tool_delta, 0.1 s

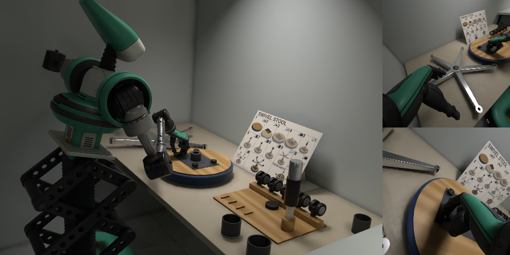R -25 682 1816, 0 100 0, 89 0 46, 18, tips 7 31 123, 24 63 125, 6 64 125, -10 43 56, -22 42 51. L -365 532 2169, 12 88 -47, -97 0 -26, 96, tips 15 12 123, 21 -106 124, 4 -106 125, -12 -107 122, -28 -104 102. Base. Camera 761, 2 29 96, 100 -5 0

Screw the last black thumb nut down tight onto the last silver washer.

R501500500500500511485t518530488i497485494m499485493r500500500l501499501 L500500500 B500500500
